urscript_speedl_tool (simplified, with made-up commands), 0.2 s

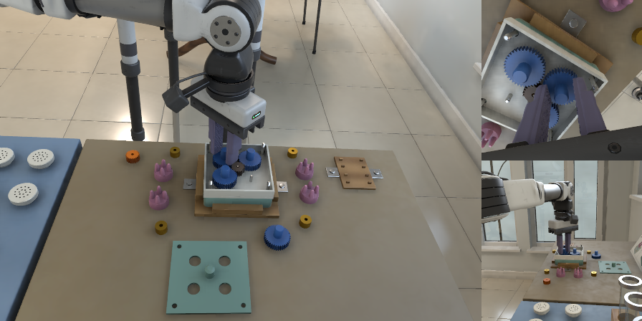R 7 426 464, 1 100 0, -74 0 67, 25. Base. Camera 489, 6 69 72, 100 -8 0

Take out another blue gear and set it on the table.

speedl(in_tool([0.000, 0.000, 0.000, 0.00, 0.00, 0.00]), a=5)
rq_move(235)
set_base([0.000, 0.000, 0.00])
